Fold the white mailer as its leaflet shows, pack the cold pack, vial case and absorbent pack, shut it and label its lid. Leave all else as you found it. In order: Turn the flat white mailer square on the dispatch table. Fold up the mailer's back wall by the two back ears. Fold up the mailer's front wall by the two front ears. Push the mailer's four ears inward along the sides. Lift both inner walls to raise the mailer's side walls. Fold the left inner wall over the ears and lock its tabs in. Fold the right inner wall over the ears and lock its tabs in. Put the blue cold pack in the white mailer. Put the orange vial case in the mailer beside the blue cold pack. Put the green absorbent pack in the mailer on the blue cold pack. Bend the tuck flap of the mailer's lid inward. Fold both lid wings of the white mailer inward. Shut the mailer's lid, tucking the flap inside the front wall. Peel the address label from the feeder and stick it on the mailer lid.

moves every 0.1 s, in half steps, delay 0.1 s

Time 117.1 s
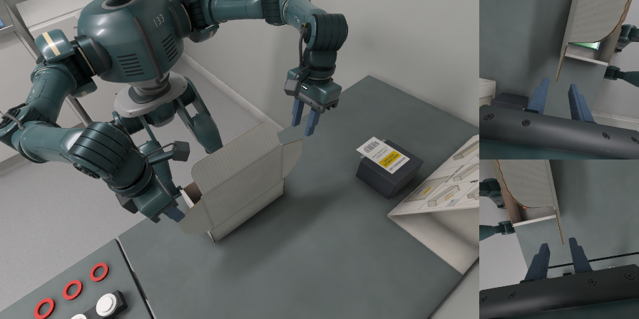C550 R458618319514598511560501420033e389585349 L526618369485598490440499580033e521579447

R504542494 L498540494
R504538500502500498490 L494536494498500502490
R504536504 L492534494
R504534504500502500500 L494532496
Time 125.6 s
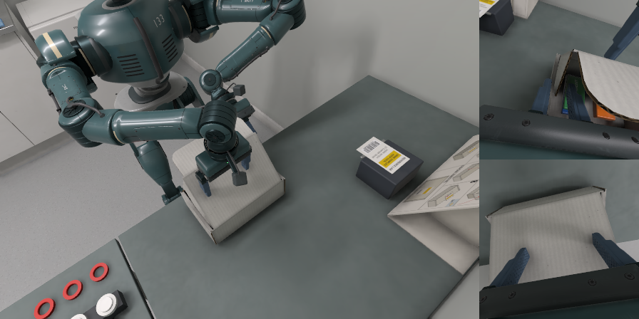C550 R480639350492599511421501439106e411591360 L497645381549558435421498438026e528586457

L482474533
L478472535
L483478525
L495486518
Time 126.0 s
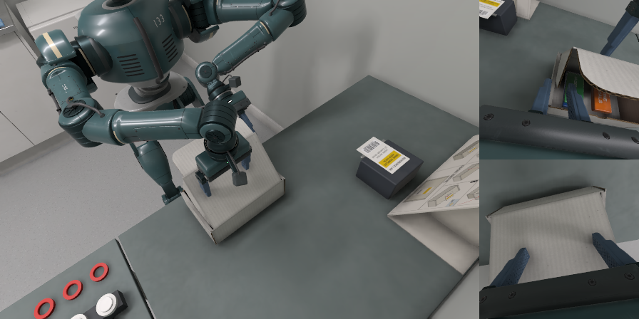C550 R480639350492599511421501439106e411591360 L494641387549558435421498438026e529585458

L509492518502500502500e507486520
L527488524515500511500
L542480532527502518474
L528476528533518516500
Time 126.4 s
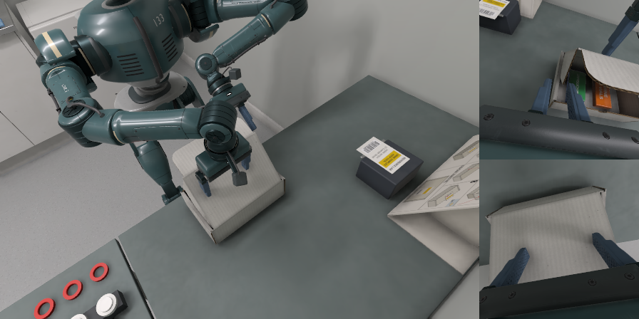C550 R480639350492599512421501439106e411591360 L496638391547563438421498438026e531581464

L505478518535536510500
L490482509532548504500
L484484507532554500500
L478484505530558498500e495474516
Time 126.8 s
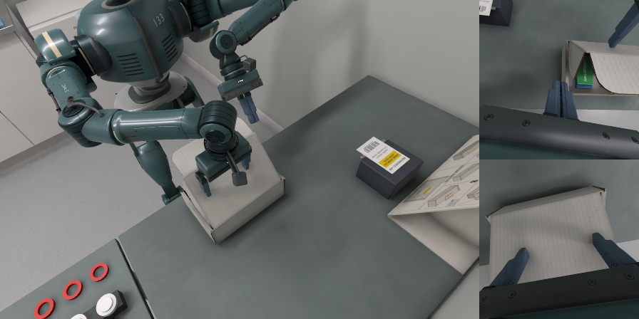C550 R480639350492599512421501439106e411591360 L498634396529580448410504457000e533575478

L476484503530558498500
L476484503530556498500
L474484503530556498500
L474486503532558498500
